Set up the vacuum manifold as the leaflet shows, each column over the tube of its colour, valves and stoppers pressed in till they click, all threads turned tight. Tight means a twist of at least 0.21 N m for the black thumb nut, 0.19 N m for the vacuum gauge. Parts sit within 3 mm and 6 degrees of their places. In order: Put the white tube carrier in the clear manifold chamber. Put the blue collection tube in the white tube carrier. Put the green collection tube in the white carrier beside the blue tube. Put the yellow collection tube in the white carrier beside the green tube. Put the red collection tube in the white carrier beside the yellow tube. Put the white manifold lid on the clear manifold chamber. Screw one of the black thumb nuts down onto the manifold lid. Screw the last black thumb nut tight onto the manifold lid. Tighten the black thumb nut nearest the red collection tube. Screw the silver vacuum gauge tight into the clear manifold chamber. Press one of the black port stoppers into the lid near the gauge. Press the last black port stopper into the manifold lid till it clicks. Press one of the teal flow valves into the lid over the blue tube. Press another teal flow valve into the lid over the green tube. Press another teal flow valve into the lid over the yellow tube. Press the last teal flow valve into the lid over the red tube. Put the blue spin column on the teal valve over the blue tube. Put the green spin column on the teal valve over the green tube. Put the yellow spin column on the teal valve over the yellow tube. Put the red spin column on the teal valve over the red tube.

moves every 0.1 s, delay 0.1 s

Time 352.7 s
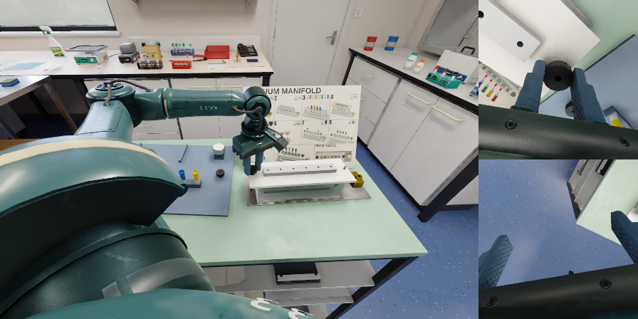C539 R589522268499600500432500573110e590480194 L510606359500600499410500455029e436546346 E547540

L499500501500551500500
L499500501500551500500
L499500501501550500500
L499500501501551500500
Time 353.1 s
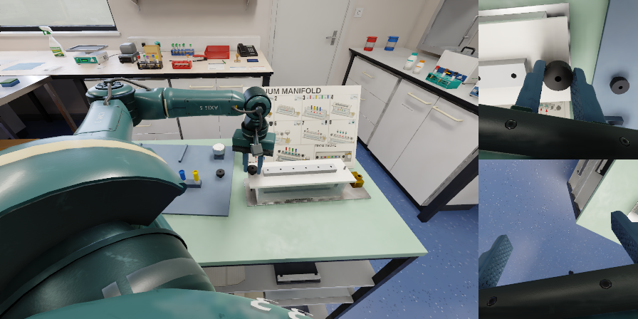C539 R589522268499600500432500573110e591480194 L510606359500600499409500541029e436546346 E547540

L500500500500551500500
L500500500500547500500e502497501
L500500500500529500500
hold
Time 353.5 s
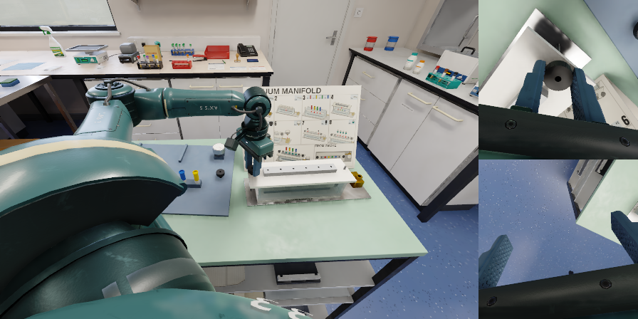C539 R589522268499600500432500573110e591480194 L510606359500600499453501588029e436545346 E547540

hold
L500500500500500500500
L500500500500499500510
L500500500500494500509
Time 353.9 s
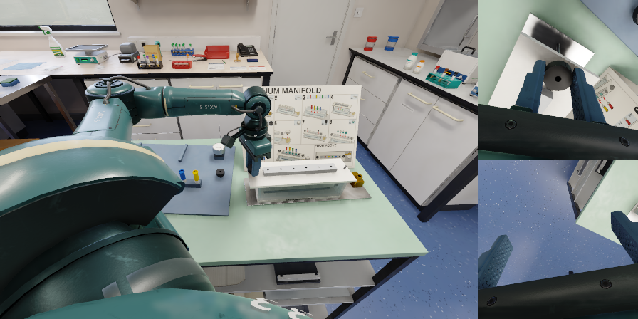C539 R589522268499600500432500573110e591480194 L510605359500600499461501592029e436545346 E547540

L500500500500485500500
L500500500500468500500
L500500500500454500500
L500500500500448500500
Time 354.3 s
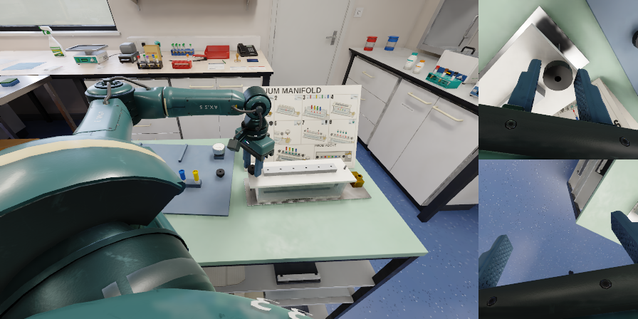C539 R589522268499600500432500573110e591480194 L510605359500600499431500572038e436545346 E547540

L500500500500446500500
L500500500500446500500
L500500500500446500500e499498500
L500500500500446500500
